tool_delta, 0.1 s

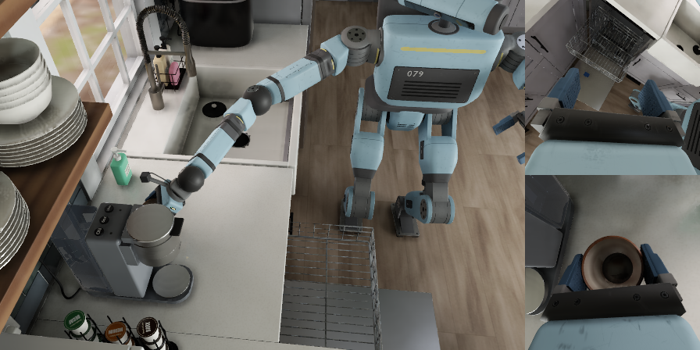R -353 1058 824, -74 65 -17, -22 0 98, 79. L 625 807 838, -79 59 -17, -28 -10 95, 94. Camera 2049, -2 74 68, 100 2 0

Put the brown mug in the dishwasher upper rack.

R501500499500500500490 L500500500
